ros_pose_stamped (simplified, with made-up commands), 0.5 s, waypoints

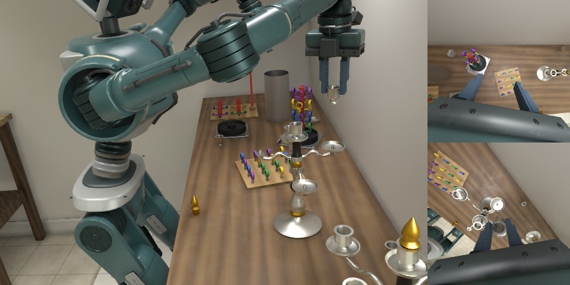R 535 -149 1164, 1 0 -100, 87 -49 1, 29. L 437 261 1185, 41 -10 -91, -25 -97 0, 68. Base. Camera 333 -993 1439, -8 91 -41, 99 4 -10
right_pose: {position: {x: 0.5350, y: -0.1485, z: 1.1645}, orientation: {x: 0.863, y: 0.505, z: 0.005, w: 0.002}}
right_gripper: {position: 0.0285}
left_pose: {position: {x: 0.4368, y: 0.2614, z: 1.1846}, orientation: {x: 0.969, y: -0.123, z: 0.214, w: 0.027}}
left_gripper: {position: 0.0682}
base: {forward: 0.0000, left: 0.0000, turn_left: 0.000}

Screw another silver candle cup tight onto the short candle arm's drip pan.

right_pose: {position: {x: 0.5329, y: -0.1499, z: 1.0781}, orientation: {x: 0.863, y: 0.505, z: 0.005, w: 0.001}}
right_gripper: {position: 0.0000}
left_pose: {position: {x: 0.4366, y: 0.2615, z: 1.1846}, orientation: {x: 0.969, y: -0.123, z: 0.214, w: 0.027}}
base: {forward: -0.0001, left: 0.0001, turn_left: 0.000}
